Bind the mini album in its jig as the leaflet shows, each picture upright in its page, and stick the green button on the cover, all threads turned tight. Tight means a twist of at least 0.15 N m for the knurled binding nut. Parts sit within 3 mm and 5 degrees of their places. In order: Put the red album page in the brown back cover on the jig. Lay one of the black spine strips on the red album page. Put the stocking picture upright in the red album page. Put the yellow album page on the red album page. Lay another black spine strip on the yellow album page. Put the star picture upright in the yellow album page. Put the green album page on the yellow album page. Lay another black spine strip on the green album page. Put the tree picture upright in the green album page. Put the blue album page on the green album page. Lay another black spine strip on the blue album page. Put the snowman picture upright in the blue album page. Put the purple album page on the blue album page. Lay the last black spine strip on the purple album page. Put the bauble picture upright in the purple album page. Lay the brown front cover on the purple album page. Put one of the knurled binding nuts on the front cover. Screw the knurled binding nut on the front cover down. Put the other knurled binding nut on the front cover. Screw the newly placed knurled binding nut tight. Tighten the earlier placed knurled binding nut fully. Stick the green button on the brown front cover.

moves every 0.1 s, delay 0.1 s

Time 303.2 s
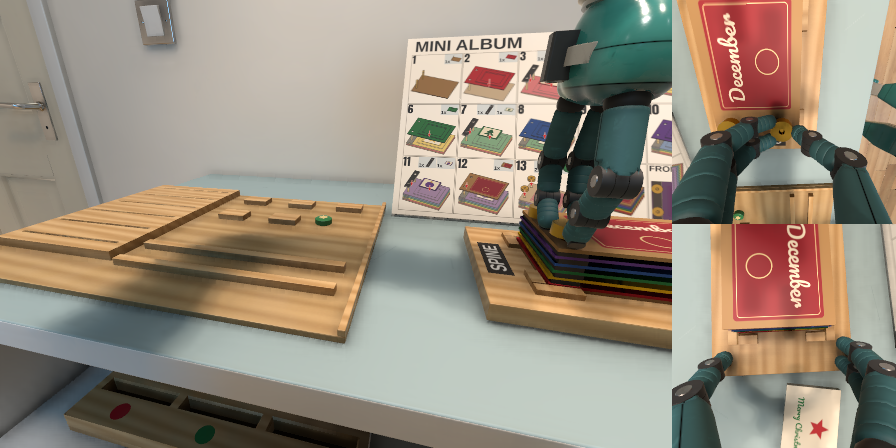C522 R589532307464593512526497596114t500434645i512565647m488565647e620473225 L547523309499600500447499415015t500516646i512483646m488485646e475466323 E530521

L500500501501555501500
L500500501501555500500
L500500501501555500500
L500500501501555500500e499498500
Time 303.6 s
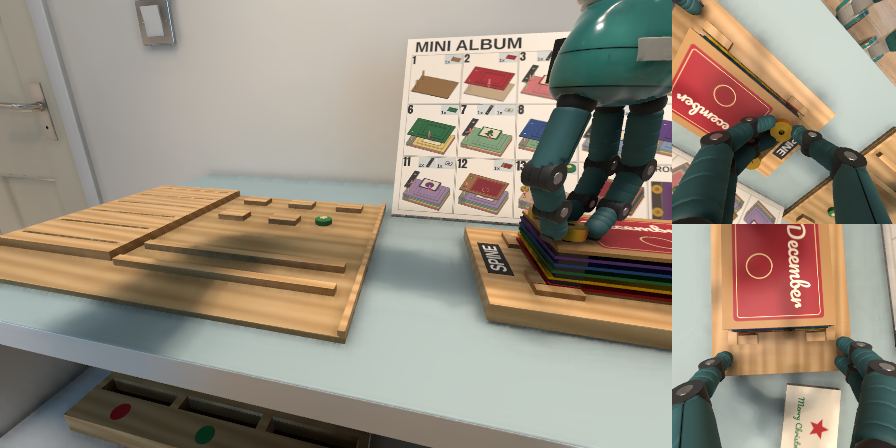C522 R589532307464593512526497596114t500434646i512565647m488565647e620473225 L547523310499600501402499482015t500516646i512483646m488484647e475466323 E530521

L501500501501555500500
L501500501501555500500
L501500500501555500500
L501500500501555501500
